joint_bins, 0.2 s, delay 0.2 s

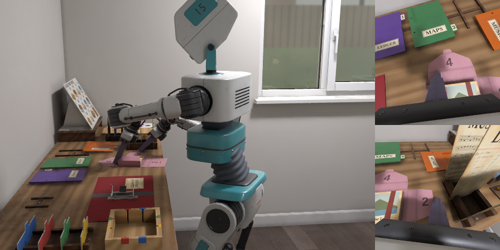R joints 13 26 -19 113 -164 73 21, 561 -226 17, 69 8 -72, 12 -99 1, 0. L joints 77 4 -93 77 -127 87 100, 551 10 17, 39 18 -90, 40 -92 -1, 0. Torso joints 359. Base. Camera -606 1557 602, 44 -87 -21, -89 -45 0

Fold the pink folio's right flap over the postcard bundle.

130 128 128 130 129 132 129 0 128 128 128 128 128 128 128 1 128 128 128 128
